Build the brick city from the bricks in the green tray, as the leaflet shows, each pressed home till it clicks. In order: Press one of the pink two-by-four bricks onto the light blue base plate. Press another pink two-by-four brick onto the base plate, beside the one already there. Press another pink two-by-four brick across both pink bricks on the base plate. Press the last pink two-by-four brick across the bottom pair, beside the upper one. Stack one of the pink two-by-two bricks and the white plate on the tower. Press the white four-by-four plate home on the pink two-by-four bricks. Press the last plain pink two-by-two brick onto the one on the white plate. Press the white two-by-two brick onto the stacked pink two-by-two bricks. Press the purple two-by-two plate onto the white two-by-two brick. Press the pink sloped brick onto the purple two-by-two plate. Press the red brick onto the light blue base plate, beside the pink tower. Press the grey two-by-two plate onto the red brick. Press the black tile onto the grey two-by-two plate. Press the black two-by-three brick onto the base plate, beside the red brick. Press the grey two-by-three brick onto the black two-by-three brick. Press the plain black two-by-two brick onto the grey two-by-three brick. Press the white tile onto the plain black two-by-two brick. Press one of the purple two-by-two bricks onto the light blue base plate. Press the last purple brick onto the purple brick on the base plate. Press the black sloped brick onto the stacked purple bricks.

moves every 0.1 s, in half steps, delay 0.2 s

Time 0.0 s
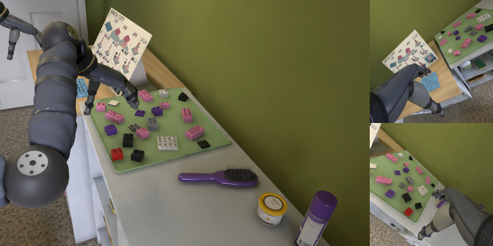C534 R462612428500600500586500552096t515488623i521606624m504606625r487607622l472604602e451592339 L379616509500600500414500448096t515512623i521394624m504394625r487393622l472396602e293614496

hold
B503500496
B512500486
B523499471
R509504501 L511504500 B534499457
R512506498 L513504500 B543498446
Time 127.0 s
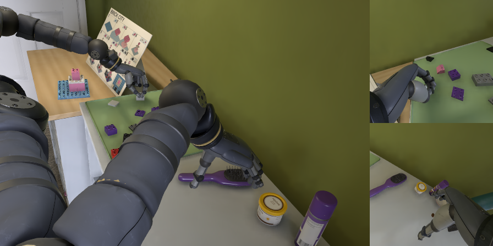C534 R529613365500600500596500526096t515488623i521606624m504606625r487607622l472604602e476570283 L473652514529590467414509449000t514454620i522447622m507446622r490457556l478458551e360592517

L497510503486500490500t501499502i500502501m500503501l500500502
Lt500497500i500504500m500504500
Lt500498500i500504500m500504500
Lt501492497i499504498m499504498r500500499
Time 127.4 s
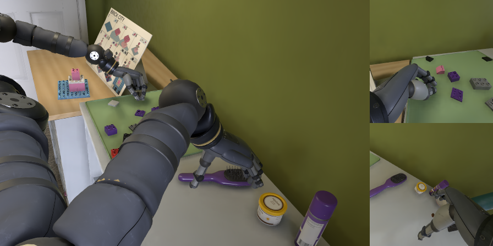C534 R529613365500600500596500526096t515488623i521606624m504606625r487607622l472604602e476570283 L472654515537581455415509448000t515459625i524445625m507446625r490460566l479461560e357597516

L500492500t503476489i497510495m499510494r500500497l500500498
L500484500t504468484i497513494m498514492r500500498l501500498
L501478497509500507500t503481491i499506497m499505496
L503474497518500515500t501508499i501489501m499488500r500500501l500500501
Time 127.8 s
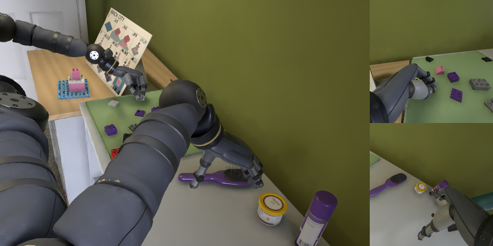C534 R529613365500600500596500526096t515488623i521606624m504606625r487607622l472604602e476570283 L472652515537581455415509448000t515454623i523448624m507449624r490460564l479461558e357597516

L504472499525500521500t500525501i501481501m499476502r500500502
L503476503528500524500t500529502i500478501m500481502
L504478511530500525500t499525501i500483500m500483501
L503484514530500525500t499512500
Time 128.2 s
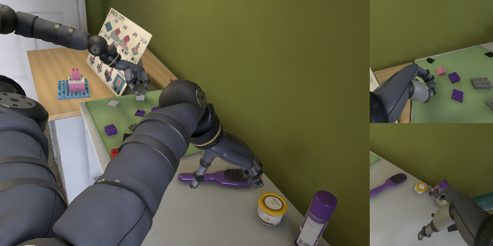C534 R529613365500600500596500526096t515488623i521606624m504606625r487607622l472604602e476570283 L472648515527590467414507449017t516466623i524435625m506434625r490460565l478461559e359590517

L504490516530500525500e538466499
L503496514528500524500m500499500e542470497
L503498509525500521500e533480496
L502500506519502517500e528486496
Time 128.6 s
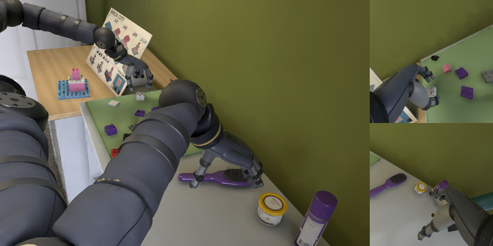C534 R529613365500600500596500526096t515488623i521606624m504606625r487607622l472604602e476570283 L472645520508599491414502450047t515484624i524422625m506422625r490460566l478461559e368582517

L501500504512502509500
hold
hold
L499500498
